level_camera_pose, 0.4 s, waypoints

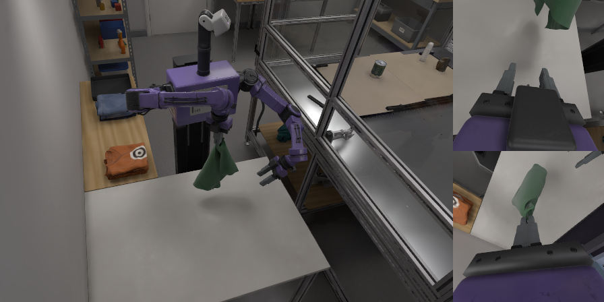R 32 913 984, 0 100 0, 91 0 -42, 2. L 253 1155 999, -69 72 -11, -12 3 99, 52. Base. Camera 1329, 5 70 71, 100 -7 0
R508728496500600500591500458002 L563789500431572489488503599052 B500500500

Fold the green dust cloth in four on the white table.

R507726496500600500598500481000 L562787504425564484481503598055
